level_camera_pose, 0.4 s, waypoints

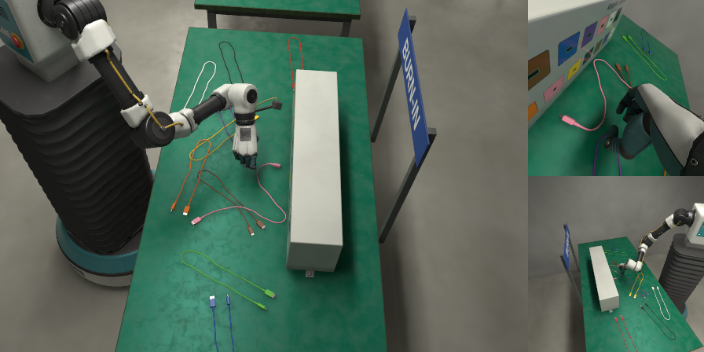R 9 1293 963, 14 99 -1, -6 0 -100, 12, tips 18 28 107, 18 66 108, 6 43 74, -10 40 66, -21 39 60. Base. Camera 1344, 3 82 57, 100 -3 0
R502823491514599499494500400012t500500500i500500500m500500500r500500500l500500500 B500500500

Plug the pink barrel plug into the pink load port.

R513830495548588497493500400012i500499500r500499500
